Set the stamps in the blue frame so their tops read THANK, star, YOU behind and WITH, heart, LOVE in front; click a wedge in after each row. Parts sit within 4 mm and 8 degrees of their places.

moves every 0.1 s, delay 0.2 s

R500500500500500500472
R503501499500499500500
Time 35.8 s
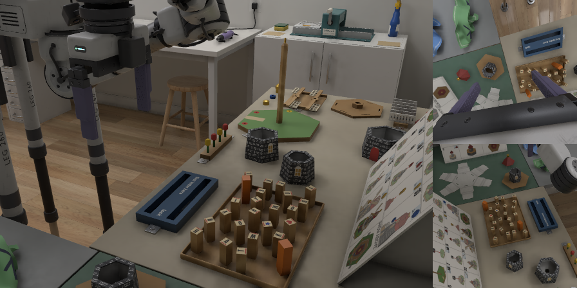C526 R465560389500600500545500589110e493533470

R509502499500498500460
R518506497500496500460
R527511495500494500460
R533519494500492500460
R536526494500491500460
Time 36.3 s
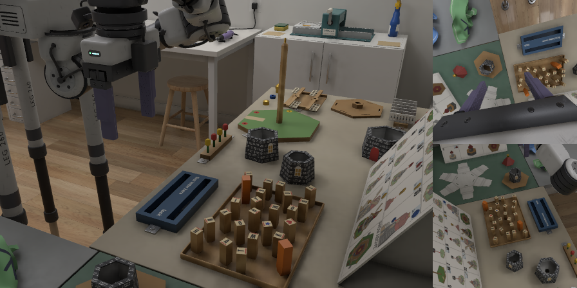C526 R471561388500600500541500591074e494533470

R538532494500491500473
R538537493499491500500
R538542493499491500500
R538545493500491500500
R537547494500491500500
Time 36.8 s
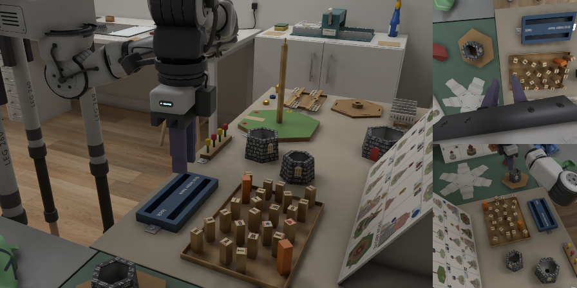C526 R491578385500600500526500597026e498542473

R534547494499492499500
R528540495499494499500
R520529497500495500500
R511517498
R504507499
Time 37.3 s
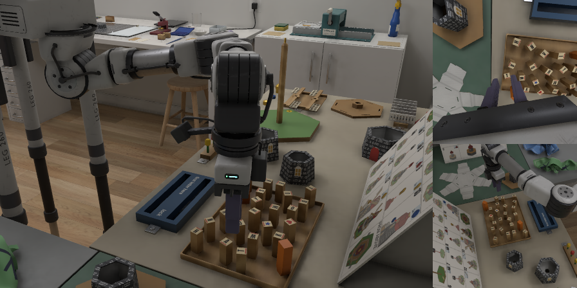C526 R508601382500600500512500599026e501554473

hold
hold
R500500500
R501506501500500499500
R502513502
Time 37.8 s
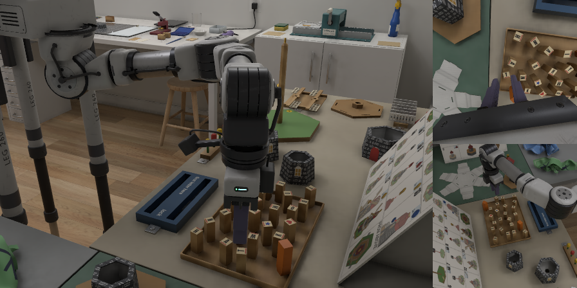C526 R510604382500600500510500599026e501556472

R502518502
R502519501
R501517500
R500514500
R500511500
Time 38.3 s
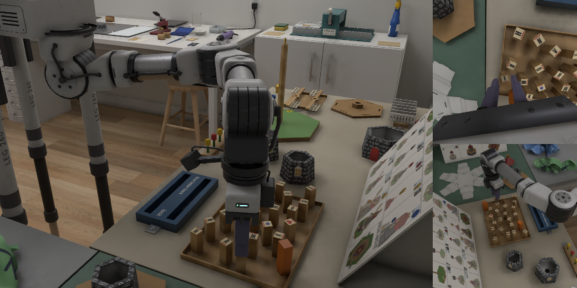C526 R511613383501600500510500599026e502560473

R500509500500501500474
hold
R500501500500500500500
R500500500
hold
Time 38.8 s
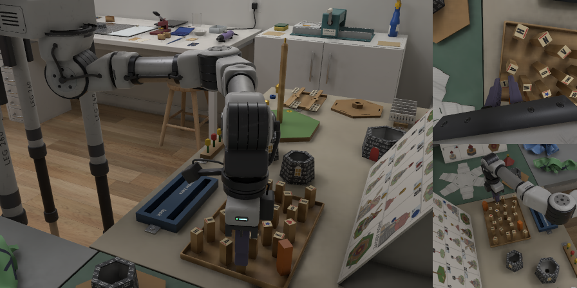C526 R511617383501600501511499599016e502562473

hold
R500493500
R500484500
R500475500
R499470502500498500500
R498472507500491500500
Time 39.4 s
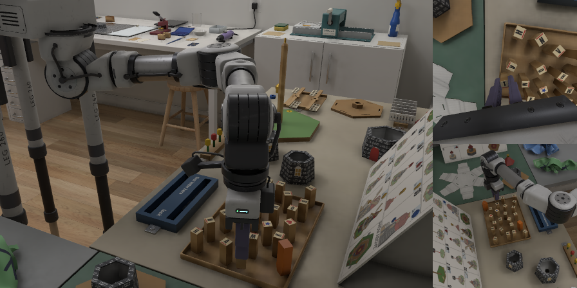C526 R511612383501600500511500599015e502561473

R497477514500482500500
R494486524500470500500
R492492532500460500500
R490497536500455501500
R489499537500452501500
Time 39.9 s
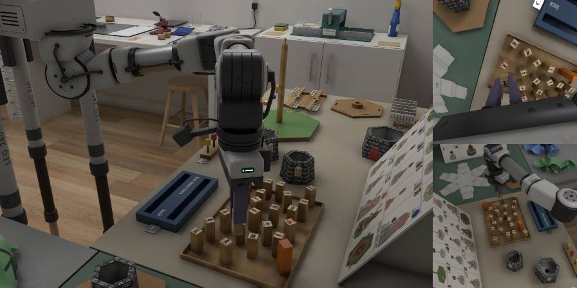C526 R509601390501600500476500597015e502553479

R489500538501451501500
R489500538500451500500
R489500538500451500500
R490500538500451501500
R490500538500451501500
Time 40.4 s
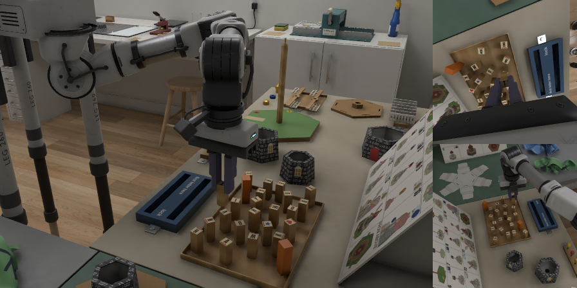C526 R503600410502600500409501542015e502548500

R490500537500451500500
R489500537500452501500
R489500537500452501500e487497537
R490502537500453500500e488506536
R491506534500456500500e486502533
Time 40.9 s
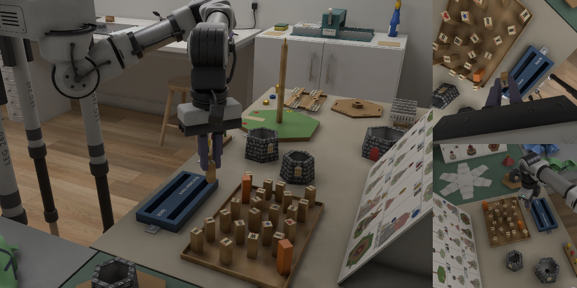C526 R497600431501600500411501454015e495540520

R493512526500465500500
R495518518500476501500
R497519509500487501500
R499517503500495500500
R500510500
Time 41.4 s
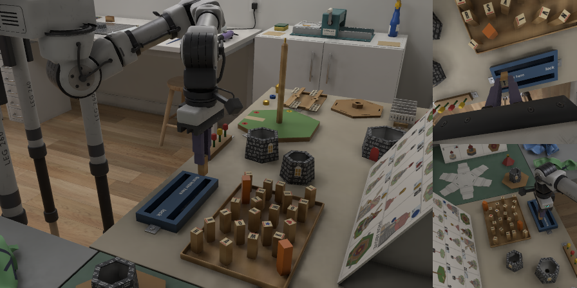C526 R493606445500600500456500410015e488541536

hold
hold
hold
R501504502
R501508503
R501510502
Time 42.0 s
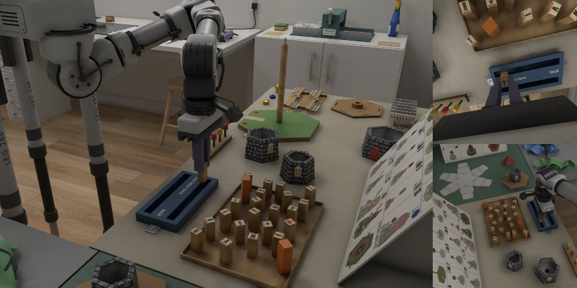C526 R493610446501600500458501409015e488542536

R500509501
R500508500
R500508500
R500507500
R500505500500500500511
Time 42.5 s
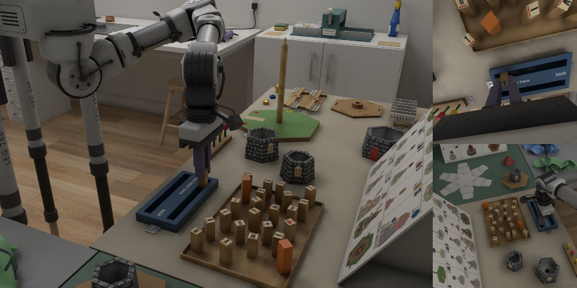C526 R493615446501600500458501409015e489544537

hold
R500501500
hold
hold
hold
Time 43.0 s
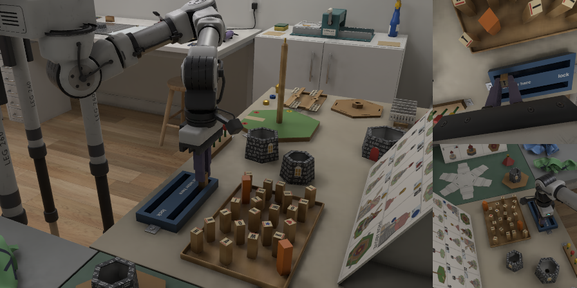C526 R493617446501600500458501409022e489545536

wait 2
R500493500
R500485500
R502481498500497500500
R505482493501493500500
R511488484500485501500
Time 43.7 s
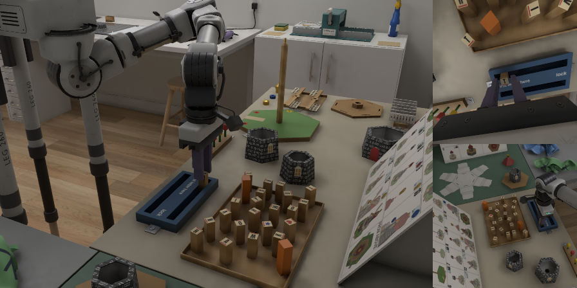C526 R493614446501600500458501409026e489544537

R518493475500475501500e511496475
R524497467500467500500e518509467
R528499461500462500500e519510461
R529501459500459500500e515502459
R529501459500459499500
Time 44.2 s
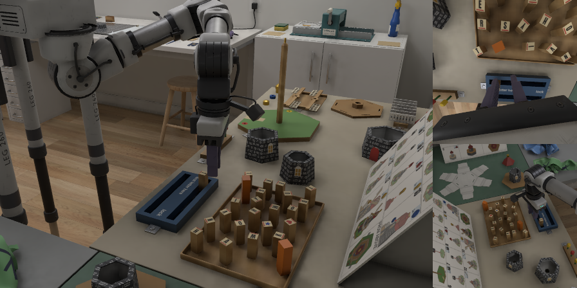C526 R501607436500600501492501400026e493542526

R527501462499462499500
R525503466499467500500
R518507475500476500500
R511509484500485499500
R505506493499492499500
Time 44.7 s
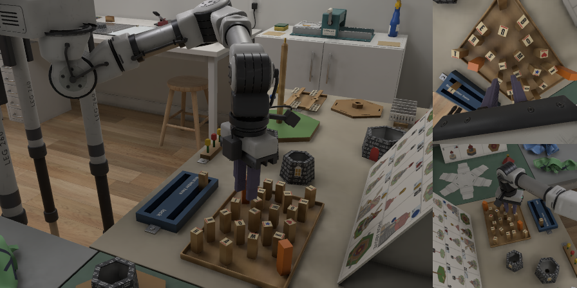C526 R516608416500600501559500420026e499542505

R502502498
hold
hold
R500506501
R501512501501499500500
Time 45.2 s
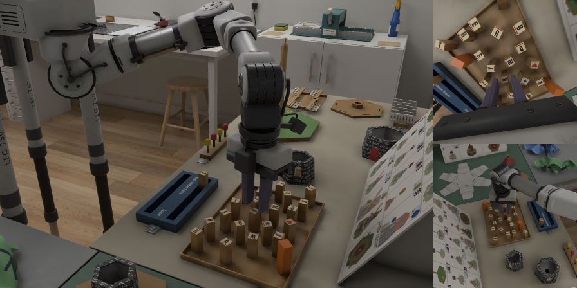C526 R519611411501600500571500429026e500543500

R501515500
R500513499500499500474
R500507500
hold
hold
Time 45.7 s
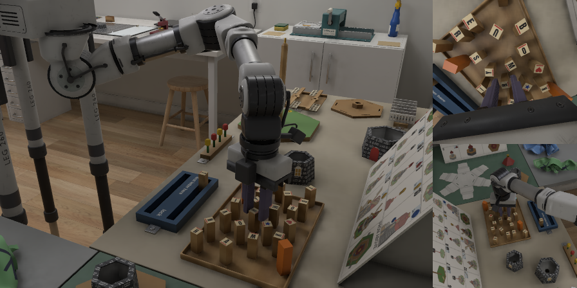C526 R519617411501600501572500430026e501545500

hold
hold
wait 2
R500493500
R499485501500503500500
R497475504500511500500
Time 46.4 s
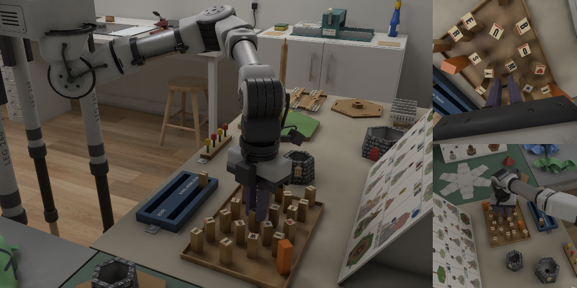C526 R519616412501600501572500430015e501545500

R493470508500520500500
R488472513500534500500
R484478516500546500500
R482487519501552500500
R481493520501554500500e499510522
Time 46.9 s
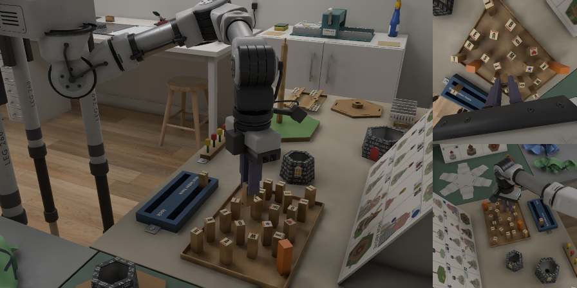C526 R515603416501600500539500408015e499541504

R481497520500556501500
R481499520500556501500
R480500520501556500500
R480501520501556500500
R481500520501556500500
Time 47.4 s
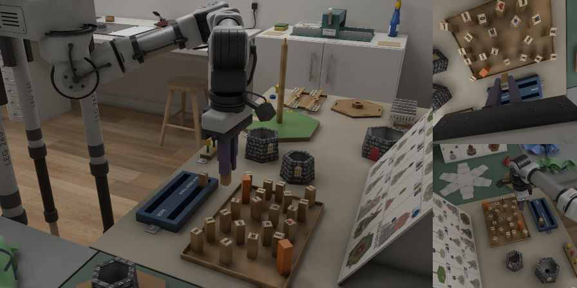C526 R505600426501600500441501419015e498545516

R481500520500555500500
R482503520500554500500
R483507518501550501500
R486515514501540501500
R490523509501528500500
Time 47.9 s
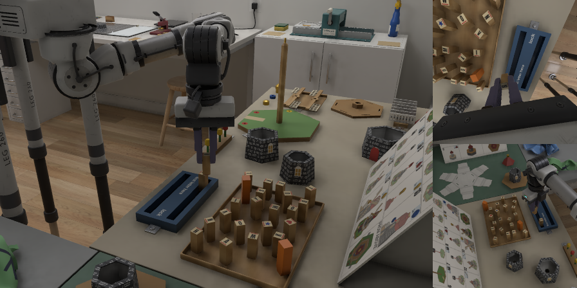C526 R494601437501600500400501508015e496553527

R495523505500515500500
R499518501500505500500
R500510500
hold
hold
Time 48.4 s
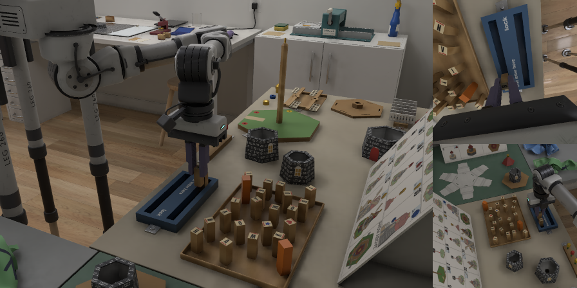C526 R491611440501600501409500543015e496561531

hold
R500501501
R500503502e500506502
R500506501
R500508500
R500509500
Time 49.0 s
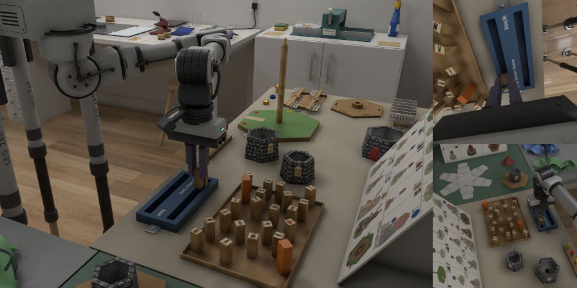C526 R491612441500600501409500542015e496562531

R500509501
R502506503
R503503505
R503501507
R503500507
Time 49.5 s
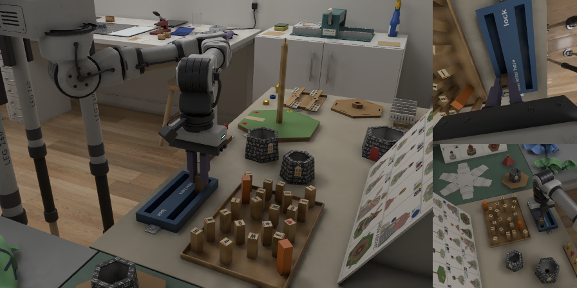C526 R492617442501600501409500542015e495565533

R503500507
R503501506500501500511
R502501504
hold
hold
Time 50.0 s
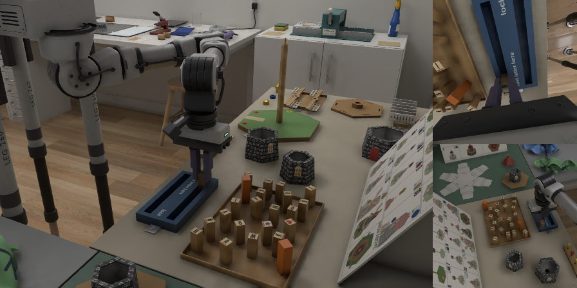C526 R493617445501600501410500543015e494565536

hold
hold
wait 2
R500493500
R500485499500499500500
R501482497500497500500
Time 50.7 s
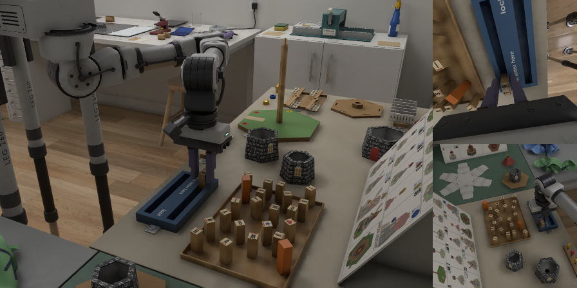C526 R493617445500600501410500543026e493565536

R502482492500495500500
R504487480500488500500
R507493467500480500500
R509498456500473500500
R511499449500469500500
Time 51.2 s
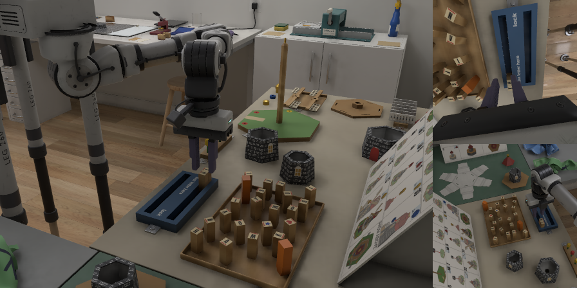C526 R494608439501600501405500530026e495560531

R511500446500467500500
R511500446499467500500
R511500446499467500500
R511501447499467500500e502498448
R511502450500469499500e500502451
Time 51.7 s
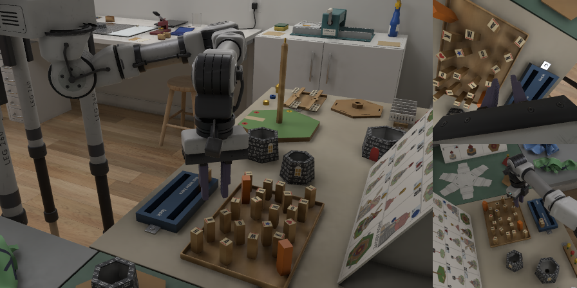C526 R500608412500600501404500472026e502554505

R510504455500473499500e497501456
R507507467499480499500
R504510480499488499500
R503507491499494500500
hold
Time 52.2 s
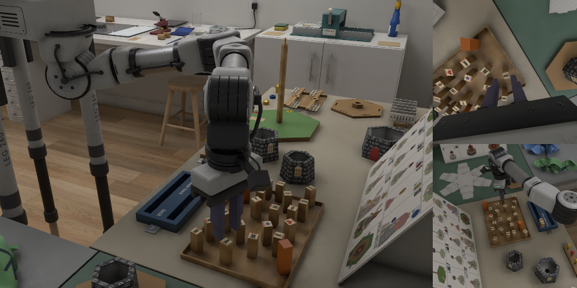C526 R505610389501600501428501431026e502554481

hold
hold
R499505501500501499500
R499511500
R499514500500501500500
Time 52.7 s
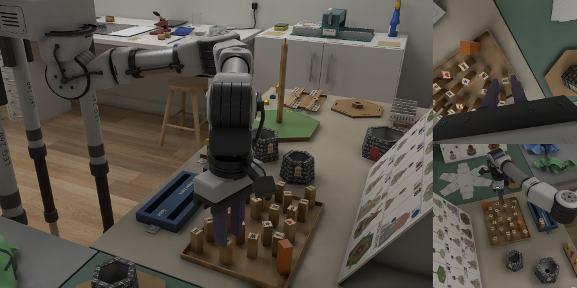C526 R506611388501600500430501429026e502555479

R499513500500501500474
R500508500
R500503500
hold
hold
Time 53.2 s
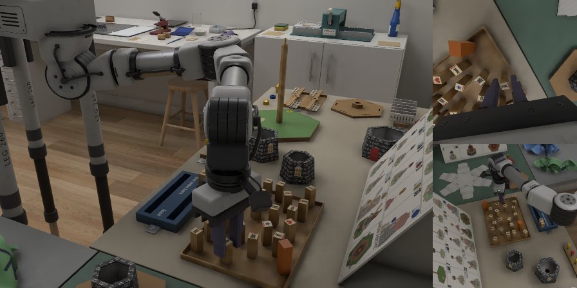C526 R505617388501600501429501430025e503558479

hold
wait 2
R500493502
R499484505500503500500
R497475514500509500500
R494470524500516500500
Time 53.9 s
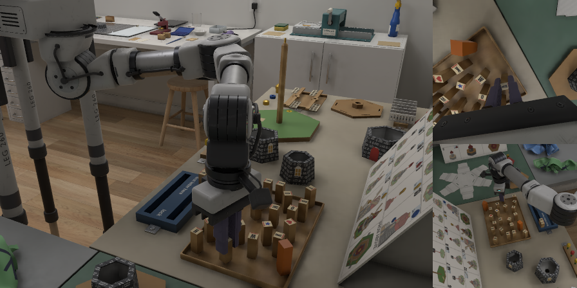C526 R505615388501600501429501430015e503557479

R491471536501523500500
R488477544501529501500
R487486548501532501500
R487493550501533500500
R486497550500533500500
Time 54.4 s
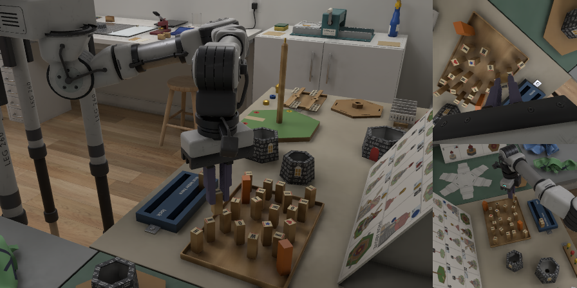C526 R501601405501600500407501463015e502551494

R486499549501533501500e495514546
R487503548501532501500e492515544
R488508544501530501500e490515543
R490517535501524501500e491518535
R493523524501516500500e494520523
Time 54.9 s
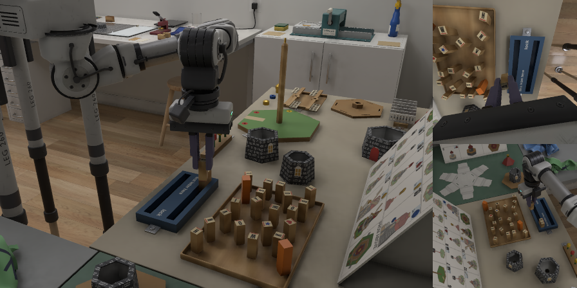C526 R493601431501600500403501523015e499555519

R497523512500508500500e496516513
R499519504500503500500e499512505
R500511501e500505501
Re500501500
hold
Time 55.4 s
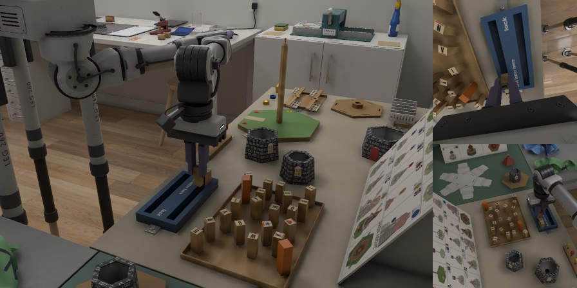C526 R490611440501600501410500543015e496564530

hold
R501501501
R501503501
R501506501
R500508501
R500509500
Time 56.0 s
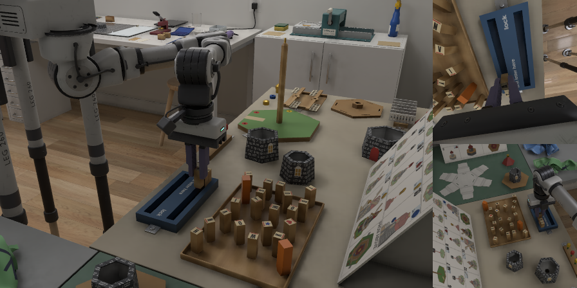C526 R491612441501600501409500542015e496565531

R500509500
R500507501
R501504502500500501510
R501501502500500501509
hold
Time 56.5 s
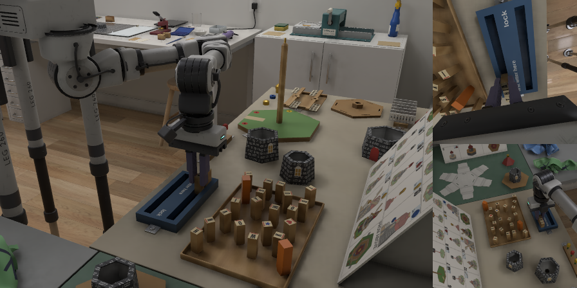C526 R491617441501600501409500542015e496567531

R500500500
hold
hold
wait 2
R500493500
R500485500
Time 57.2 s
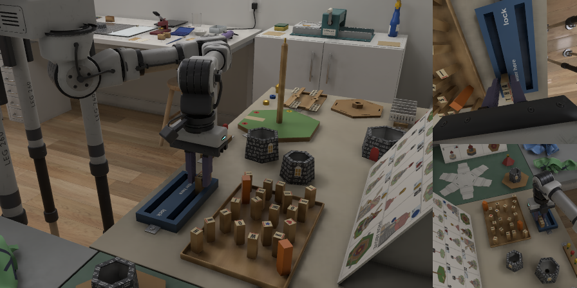C526 R491617441500600501409500542024e496567532

R500481497500499500500
R501481493500496500500
R503487483500490500500
R504493472500483500500
R506497463500478500500
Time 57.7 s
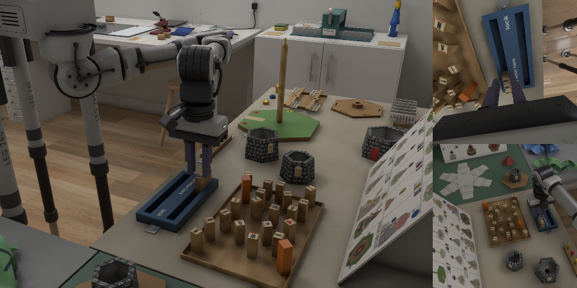C526 R491610440500600501408500540024e496563530

R507499457500475499500
R508500455500473499500
R508500455500473500500
R507501458499475500500e505499459
R506503462499478499500
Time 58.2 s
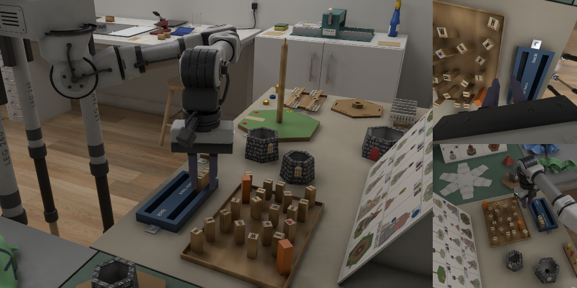C526 R495608420501600501400501500024e502557510

R504507472499484499500
R502509483500490500500
R501507493
hold
R500500500499500499500
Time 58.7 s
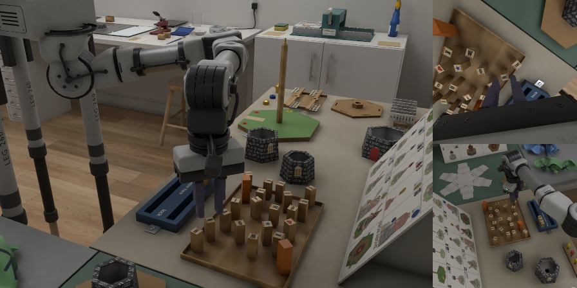C526 R498610403501600501406501465024e504557493

hold
R500500500500500500500
R500501500
R500506500
R500512500
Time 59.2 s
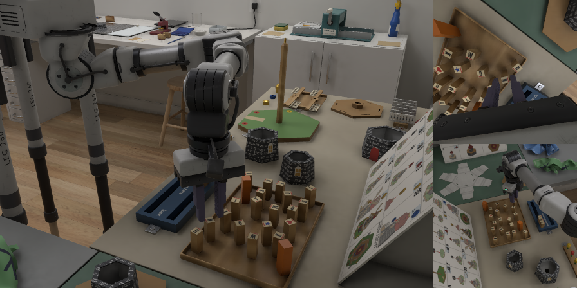C526 R498611402501600501407501464024e504557493

R500515500
R500513500500499500476
R500508500
hold
hold
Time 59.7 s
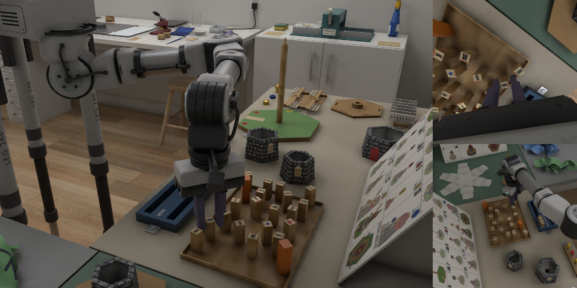C526 R498616403501600501407501464024e504560493

hold
hold
hold
hold
hold
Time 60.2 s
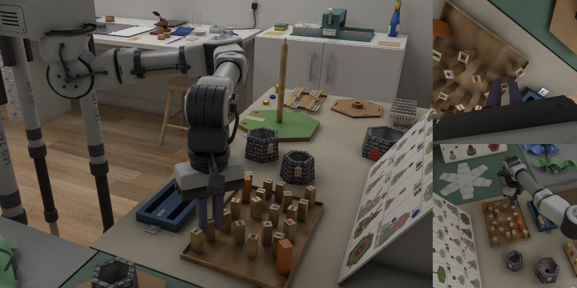C526 R498617403501600501407501464015e504560493

hold
R500493502500501500500
R499484505500504500500
R497475515500510500500
R494470526500518500500
R490472539500526501500
R488479548501532501500
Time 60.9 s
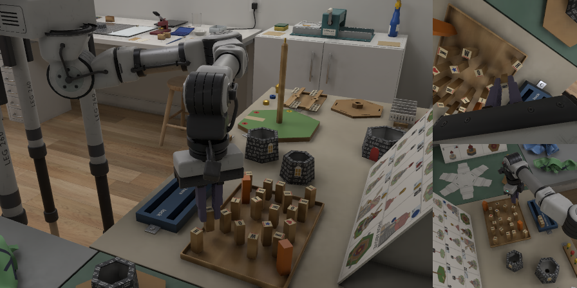C526 R497611405501600501404501471015e504557496

R487489551501534500500
R488500548501533500500
R490513538501526501500
R493522526501518501500
R496523514500510501500e497521513
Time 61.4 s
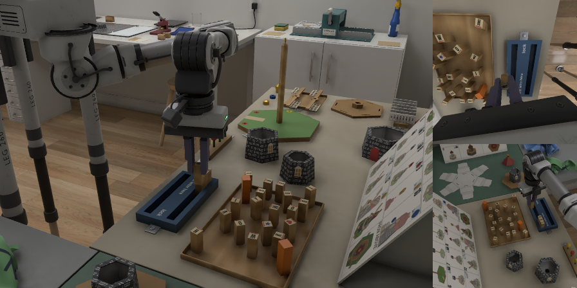C526 R491602429501600500404501526015e500557519

R498518505e499515506
R500510501
R500504500
hold
hold
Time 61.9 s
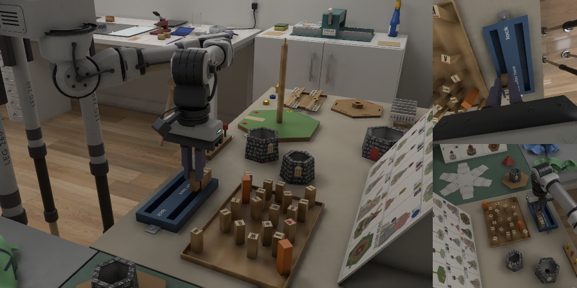C526 R489611437500600501410499543015e498565526

R501501501
R501503502
R501506502
R500508501
R500509500
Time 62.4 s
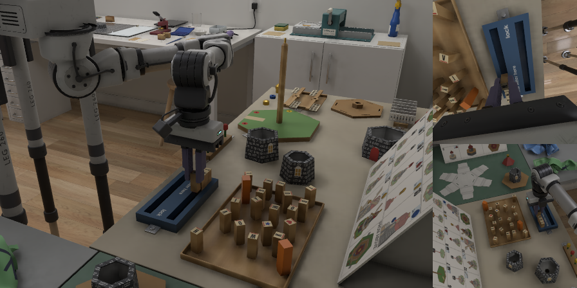C526 R489613437500600501409500542015e498565527

R500509500
R501507501
R501504502500500500510
R501502502500500500508
hold
